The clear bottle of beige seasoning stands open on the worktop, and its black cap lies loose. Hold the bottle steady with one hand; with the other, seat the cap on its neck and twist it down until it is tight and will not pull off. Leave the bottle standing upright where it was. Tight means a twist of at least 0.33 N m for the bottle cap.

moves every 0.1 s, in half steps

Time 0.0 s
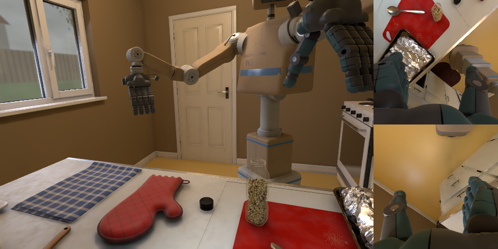C513 R433540535500600501540500408157t500404681i543593684m514593684r486593684l457593684e500500577 L575507379500600500461500592156t500597680i543407683m514407683r486407683l457407683e654439408

R502496504 L513496508t500499500i500501500m500501500r500501500l500501500
R502498504 L507500505500484502500t500494500i500506500m500506500r500506500l500506500
L494506501498460502500t500488500i500512500m500512500r500512500l500512500
L488512498500444502500t500488500i500512500m500512500r500512500l500512500
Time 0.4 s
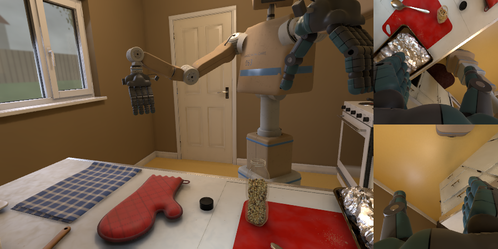C513 R433540536500600501540501408157t500404681i543593684m514593684r486593684l457593684e500500577 L573508378499600500443499582148t500589681i543415684m514415684r486415684l457415684e654446406

L481516494500436504500t500490500i500511500m500511500r500511500l500511500
L481516494500436504500t500490499i500511500m500511500r500511500l500511500
L479514497500436502500t500490500i500511500m500511500r500511500l500511500
L479512497500436502500t500490500i500511500m500511500r500511500l500511500
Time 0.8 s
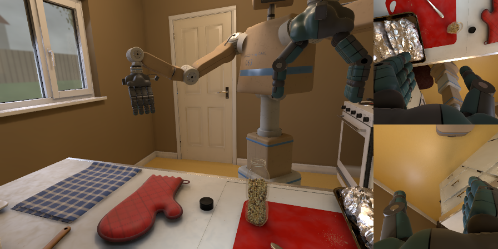C513 R433540535500600501540501408157t500404681i543593684m514593684r486593684l457593684e500500577 L568512376497600500411497545123t500577681i543429684m514429684r486429684l457429684e649462403

L477514497500436504500t500490500i500511500m500511500r500511500l500511500
L479516495502438504500t500490500i500511500m500511500r500511500l500511500
L481516494502438502500t500490500i500511500m500511500r500511500l500511500
L479514493502436502500t500490500i500511500m500511500r500511500l500511500
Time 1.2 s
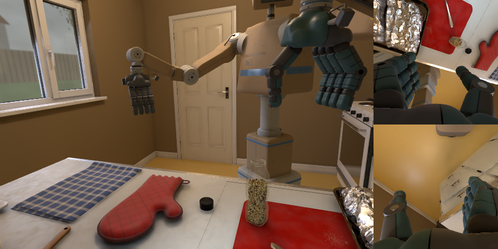C513 R433540535500600501540501408157t500404681i543593684m514593684r486593684l457593684e500501577 L562517374495600501400495497100t500567681i543442684m514442684r486442684l457442684e642473402

L477514495502436504500t500490500i500511500m500511500r500511500l500511500
L477514495502436504500t500490500i500510500m500510500r500510500l500510500
L479512495502438502500t500490500i500505500m500505500r500505500l500505500
L479514495502436502500t500490500i500504500m500504500r500504500l500504500
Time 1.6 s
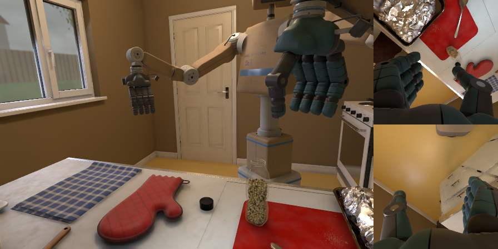C513 R433540535500600501540501408157t500404681i543593684m514593684r486593684l457593684e500501577 L557520372493600501414494450080t500557681i543452684m514452684r486452684l457452684e635480402

L477514495502436504500t500499499
L477514495504436503500t500492499i500506499m500506499r500506499l500506499
L477514493504436503500t500497500i500501500m500501500r500501500l500501500
L477514493504438501500t500495500
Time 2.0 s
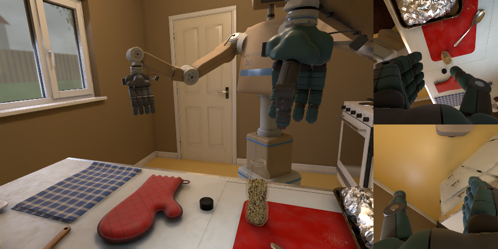C513 R433540535500600501540501408157t500404681i543593684m514593684r486593684l457593684e500501577 L551525369491600501448496415071t500552681i543455684m514455684r486455684l457455684e629486403

L477514495504438501500
L477514495504436501500i500499500m500499500r500499500l500499500
L479512495506436501500
L477512495506436501500
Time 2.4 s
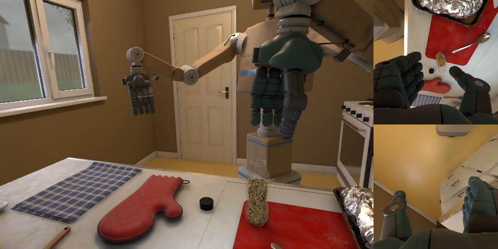C513 R433540535500600501540501408157t500404681i543593684m514593684r486593684l457593684e500501577 L545528367490599501495501400070t500550681i543454684m514454684r486454684l457454684e622490405

L477514495504438501500
L477514495506438499500
L477514495506436497500
L477514493506436497500
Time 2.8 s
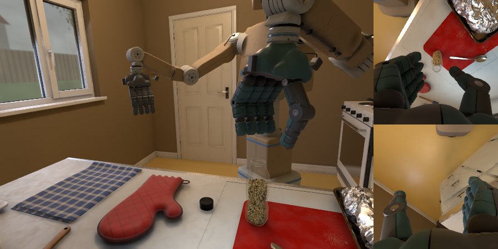C513 R433540535500600501540501408157t500404681i543593684m514593684r486593684l457593684e500501577 L539533365491600502542506410070t500550681i543454684m514454684r486454684l457454684e614493407

L477514493506438497500
L477512495504438498500
L477512497504440498500
L486506498502456498500
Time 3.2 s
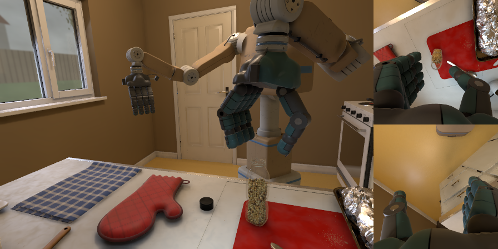C513 R433540535500600501540501408157t500404681i543593684m514593684r486593684l457593684e500501577 L534536363492600503578508438070t500550681i543454684m514454684r486454684l457454684e606494409

L496500500500482500500
hold
hold
L502498504500500500500i500501500m500501500r500501500l500501500
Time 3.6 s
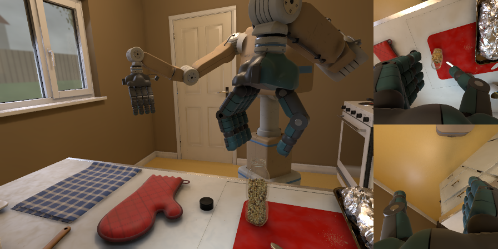C513 R433540535500600501540501408157t500404681i543593684m514593684r486593684l457593684e500501577 L534537363492600502581508441070t500550681i543454684m514454684r486454684l457454684e605495409

L502510504498500500500t500494500i500506500m500506500r500506500l500506500
L502522504496500502500t500488500i500512500m500512500r500512500l500512500
L502528504t500488500i500512500m500512500r500512500l500512500
L502528504496498502500t500488500i500511500m500511500r500511500l500511500
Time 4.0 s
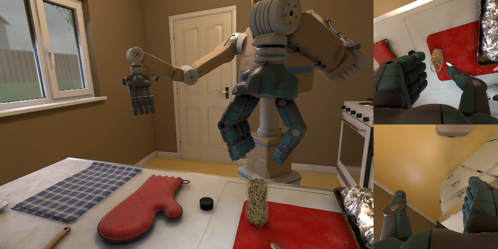C513 R433540535500600501540500408157t500404681i543593684m514593684r486593684l457593684e500501577 L533542363491600501581507441050t500541681i543465684m514465684r486465684l457465684e606497410

L502524504496498502500t500494500i500506500m500506500r500506500l500506500
L504518503496500502500t500494500
L502510504t500496499i500502499m500502499r500502499l500502499
Lt500493498i500503499m500503499r500503499l500503499
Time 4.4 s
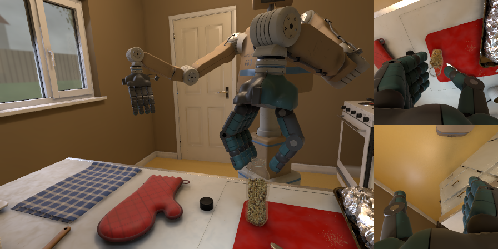C513 R433540535500600501540501408157t500404681i543593684m514593684r486593684l457593684e500501577 L533547363490599498581507442040t500535681i543470683m514470683r486470683l457470683e608500411

Lt500498500i500501500m500501500r500501500l500501500
Lt500498500i500502500m500502500r500502500l500502500
Lt500493500i500507500m500507500r500507500l500507500
Lt500489500i500512500m500512500r500512500l500512500
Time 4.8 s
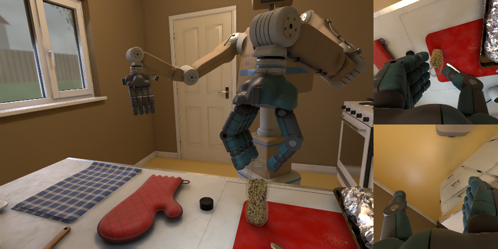C513 R433540535500600501540501408157t500404681i543593684m514593684r486593684l457593684e500501577 L533547363490599498581507442030t500530680i543474683m514474683r486474683l457474683e607500411

Lt500489500
Lt500494499i500501500m500501500r500501500l500501500
Lt500487495i500502498m500502498r500502498l500502498
Lt500479491i500506497m500506497r500506497l500506497
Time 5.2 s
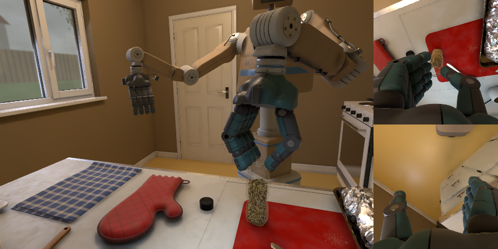C513 R433540535500600501540501408157t500404681i543593684m514593684r486593684l457593684e500501577 L533547363490599498581507442021t500525680i543478683m514478683r486478683l457478683e607500411

Lt500479491i500508497m500508497r500509497l500508497
Lt500479492i500510497m500511497r500511497l500510497
hold
L504494503
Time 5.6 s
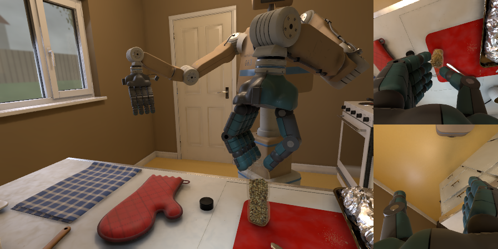C513 R433540535500600501540501408157t500404681i543593684m514593684r486593684l457593684e500501577 L533547363490599499581507442019t500523679i543479683m514479683r486479683l457479683e608500411

hold
hold
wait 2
L503492506
L503490508
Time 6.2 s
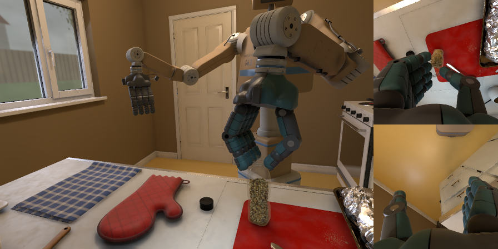C513 R433540535500600501540501408157t500404681i543593684m514593684r486593684l457593684e500501577 L534546363490599498581507442019t500523679i543479683m514479683r486479683l457479683e608500411

hold
hold
hold
R509498489493512491500t500504500i500496500m500496500r500496500l500496500 L502476504
R513500476486522482500t500509500i500490500m500490500r500490500l500490500 L501460506
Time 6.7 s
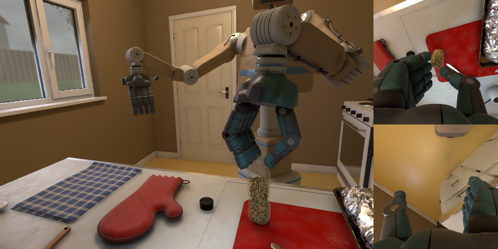C513 R433540534503600499537498407157t500405681i543592684m514592684r486592684l457592684e500500577 L534545363490600499581507442019t500523679i543479683m514479683r486479683l457479683e608500410

R515498472483526478500t500511500i500489500m500489500r500489500l500489500 L492452515500502502500
R517500472483528478500t500510499i500489499m500489499r500489499l500489499 L481458529502506504500
R517500472483528478500t500509499i500489500m500489500r500489500l500489500 L467466546505512505500
R517500472483526478500t500510499i500489500m500489500r500489500l500489500 L459478560505516505500
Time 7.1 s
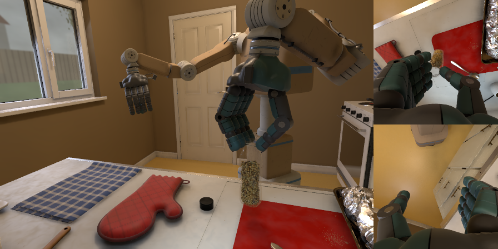C513 R437541527519597485515482403135t500417681i543578684m514578684r486578684l457578684e497494576 L529537369488599501578510438019t500523679i543479683m514479683r486479683l457479683e606498410

R517498472485526478500t500510499i500488500m500488500r500488500l500488500 L454482566505518509500
R519500471485526480500t500511500i500489500m500489500r500489500l500489500 L452482566507518511500
R521500471485526480500t500511500i500489500m500489500r500489500l500489500 L452484568507518511500t500481493r500511496
R521500471485526480500t500511500i500489500m500489500r500489500l500489500 L452484568507518511500
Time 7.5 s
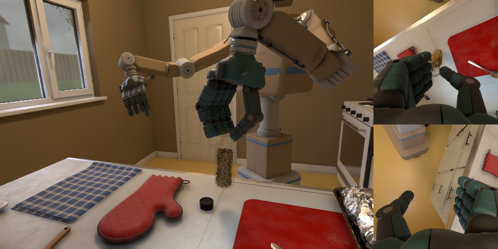C513 R440542519530591470491471405111t500428681i543564684m514564684r486564684l457564684e495490576 L518534383481598507567518428019t500523679i543479683m514479683r486479683l457479683e601501413

R519498471485528480500t500511500i500489500m500489500r500489500l500489500 L450484569507518511500
R521500473485528480500t500511500i500489500m500489500r500489500l500489500 L450484569507518511500
R521502473485526480500t500511500i500495500m500495500r500495500l500495500 L450484569505518511500
R523500473485526480500t500511500i500495500m500495500r500495500l500495500 L450486569505518511500
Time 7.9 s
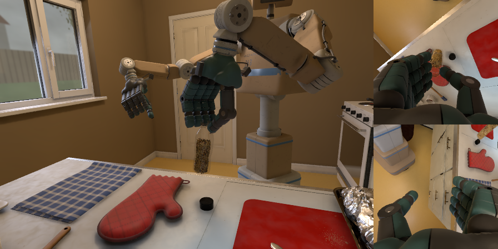C513 R443542511536582455467466412087t500439681i543552684m514552684r486552684l457552684e496492577 L507532397475596515555526421019t500523679i543479683m514479683r486479683l457479683e594504417

R523500473485526480500t500502500i500498500m500498500r500498500l500498500 L450488569505520509500
R521500473485526480500t500509499i500494499m500494499r500494499l500494499 L450490569505520509500
R521502471487526479500t500504500i500498500m500498500r500498500l500498500 L450492569505518509500
R523502471487528479500t500508500i500497500m500497500r500497500l500497500 L450492569505518507500
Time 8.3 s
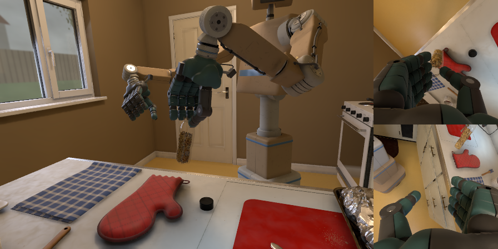C513 R446543504537571440444465425076t500447680i543548683m514548683r486548683l457548683e499499580 L495530412471593522541533415019t500523679i543479683m514479683r486479683l457479683e585506424

R523502471485528480500t500501500i500501500m500501500r500501500l500501500 L450492569505518505500
R523502471485526480500 L450492571505518505500
R521502471485526480500 L450494571505518505500
R521502471485526480500 L448494569502520504500
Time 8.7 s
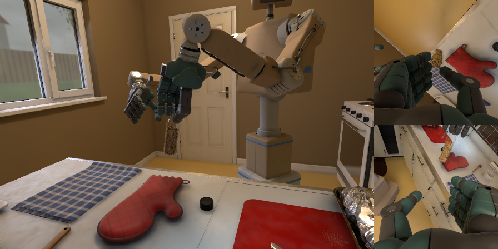C513 R450544496533559426425469442075t500448680i543549683m514549683r486549683l457549683e504509583 L483530427472591529527537411019t500523679i543479683m514479683r486479683l457479683e574507432

R519502471485526480500 L448494569502518502500
R519502471485526480500 L448494569502518502500
R516506470485528480500 L450496569502518502500
R516506468485528480500 L452496566502518500500
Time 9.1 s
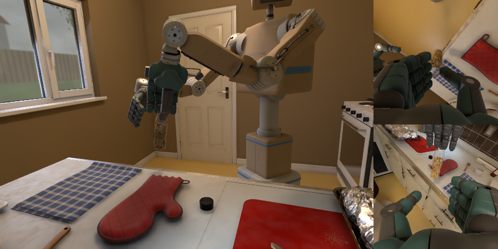C513 R453546489524546415410477462076t500448680i543549683m514549683r486549683l457549683e512519585 L471530442476591535513539409019t500523679i543479683m514479683r486479683l457479683e561502442

R518506464485526480500 L457496562502516498500
R515508462486526482500 L462494553502514498500
R513510460488526481500 L471494540500510500500
R512510464488524481500 L481494529500506500500
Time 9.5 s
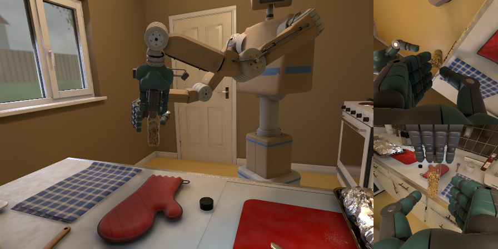C513 R455548480512534407402489483076t500448680i543549683m514549683r486549683l457549683e521527583 L461530454483591538504539408019t500523679i543479683m514479683r486479683l457479683e551495450

R509504479493516489500 L494496517
hold
L506494501500500502500
hold
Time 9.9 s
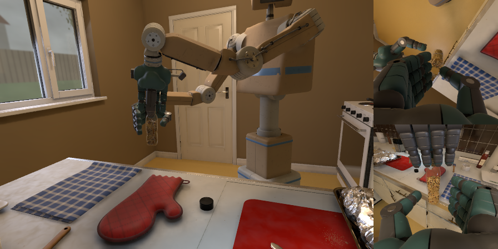C513 R456549477507531405401494490076t500448680i543549683m514549683r486549683l457549683e524530582 L460530455483591538503539408019t500523679i543479683m514479683r486479683l457479683e550493452

R502496502 L504496501
Lm500510496r500512495
hold
hold
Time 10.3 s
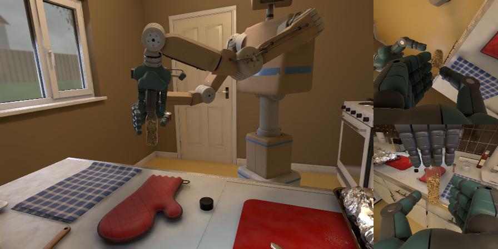C513 R456549477507531405401493490076t500448680i543549683m514549683r486549683l457549683e524530582 L460530455483591538503539408019t500523679i543479683m514479683r486479683l457479683e550493452

R504496500t500501500
R506502487t500506500i500494500m500494500r500494500l500494500
R510506470498500500500t500511500i500489500m500489500r500489500l500489500
R511510462t500506499i500498500m500498500r500498500l500498500
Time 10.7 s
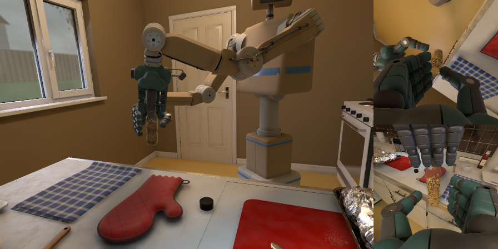C513 R456550474508530405401493490067t500452680i543544683m514544683r486544683l457544683e524529580 L460530455483591538503539408019t500524679i543479683m514479683r486479683l457479683e550493452

R509508461t500501500i500499500m500499500r500499500l500499500
R510506465500498502500t500504500i500496500m500496500r500496500l500496500
R509504475t500508499i500495500m500495500r500495500l500495500
R507500489t500502500i500498500m500498500r500498500l500498500
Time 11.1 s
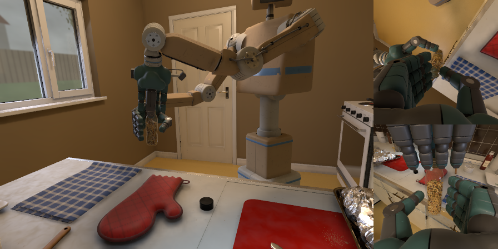C513 R458553466509530405401493489058t500457680i543540684m514540684r486540684l457540684e523527574 L460530455483591538503539408019t500524679i543479683m514479683r486479683l457479683e550494452

Rt500503500i500498500m500498500r500498500l500498500
Rt500511498i500495499m500495499r500495499l500495499
Rt500502500i500499500m500499500r500499500l500499500
Rt500509498i500496499m500496499r500496499l500496499
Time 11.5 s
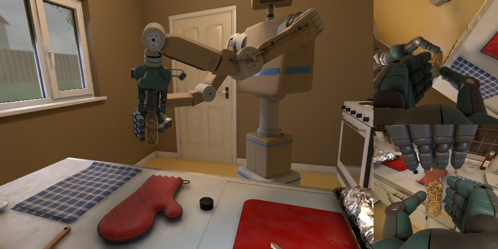C513 R458553465508530405401493489049t500463679i543537683m514537683r486537683l457537683e524527574 L460530455483591538503539408019t500524679i543479683m514479683r486479683l457479683e550494452

Rt500502501i500496500m500496500r500496500l500496500
R504496501t500507501i500491500m500491500r500491500l500491500
Rt500498502i500489501m500489501r500489501l500489501
Rt500497501i500489501m500489501r500489501l500489501
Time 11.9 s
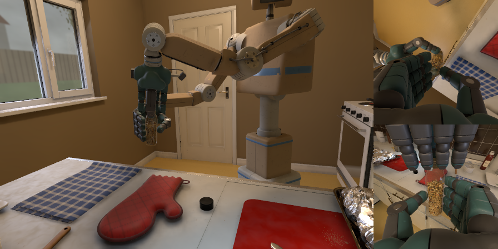C513 R458553465508530405401493489040t500465680i543531683m514531683r486531683l457531683e524527574 L460530455483591538503539408019t500524679i543479683m514479683r486479683l457479683e550494452

Rt500506499i500499500m500499500r500499500l500499500
Rt500519495i500496498m500496498r500496498l500496498
Rt500528492i500492497m500492497r500492497l500492497
Rt500528491i500490497m500490497r500490497l500490497
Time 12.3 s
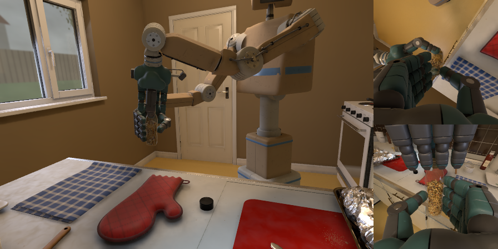C513 R458553465508530405401493489038t500466680i543529684m514529684r486529684l457529684e524527574 L460530455483591538503539408019t500524679i543479683m514479683r486479683l457479683e550494452

hold
hold
hold
hold
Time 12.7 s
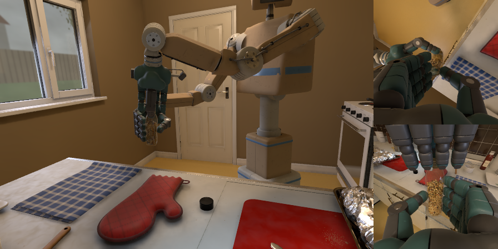C513 R458553465508530405401493489037t500466680i543529684m514529684r486529684l457529684e524527574 L460530455483591538503539408019t500524679i543479683m514479683r486479683l457479683e550494452

R506492503
hold
R506492503498500500500
hold
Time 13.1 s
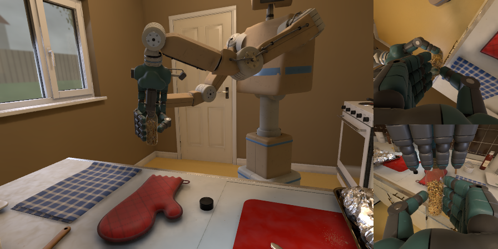C513 R458552466508530405401493490037t500467680i543530684m514530684r486530684l457530684e524527574 L460530455483591538503539408019t500523679i543479683m514479683r486479683l457479683e550494452

hold
hold
Lt500487496i500506498m500507498r500509497l500506498
Lt500496499i500502499m500502499r500503499l500502499
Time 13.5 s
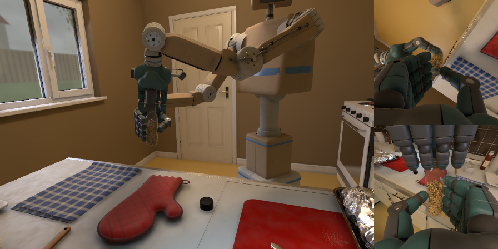C513 R458552465508530405401493490037t500467680i543530684m514530684r486530684l457530684e524527574 L460530455483591538503539408019t500524679i543479683m514479683r486479683l457479683e550493452

Lt500501500i500499500m500499500r500499500l500499500
Lt500501500i500499500m500499500r500499500l500499500
Lt500502500i500498500m500498500r500498500l500498500
Lt500502500i500498500m500498500r500498500l500498500
